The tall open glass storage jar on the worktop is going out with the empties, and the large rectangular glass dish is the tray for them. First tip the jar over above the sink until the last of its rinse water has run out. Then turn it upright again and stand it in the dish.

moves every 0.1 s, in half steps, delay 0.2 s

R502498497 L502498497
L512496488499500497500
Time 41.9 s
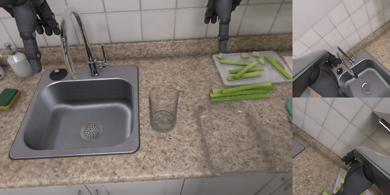C549 R551594403501600499496501600136t521485675i530648677m506649678r482650673l460647646e661555346 L427577367500600500505500400136t521515675i530352677m506351678r482350673l460353646e394584256

L525494478500502493500
L542492462499504486500
L554492449496504479500
L566498442495504474500
L577508442494504468500e516554493
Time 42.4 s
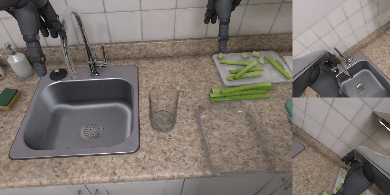C549 R551594403501600499496501600136t521485675i530648677m506649678r482650673l460647646e661555346 L437576359512599499503499400136t521515675i530352677m506351678r482350673l460353646e394585252

L579526450494504464500e526580495
R503498499 L573542465493502461500e536596494
L565558478494500459500
L558570489496496460500
L550582495498494461500
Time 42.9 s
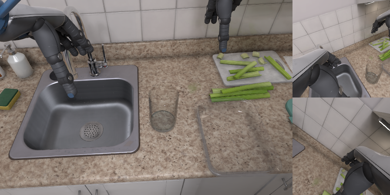C549 R551594403501600499496501600136t521485675i530648677m506649678r482650673l460647646e661555346 L456584349541591496500496400136t521515675i530352677m506351678r482350673l460353646e401607248

L544586501499492462500
L536588506503490464500
L527590509505488465500e592606455
L521592515506486466500e600600455
L519594523506484466500e604590456
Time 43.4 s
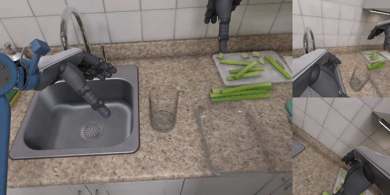C549 R551594403501600499496501600136t521485675i530648677m506649678r482650673l460647646e661555346 L468607351570571502507496400136t521515675i530352677m506351678r482350673l460353646e422638236

L521590527508486472500e599574464
L531580526507488476500
L535562523505490484500
L535542516503494490500
L523522509
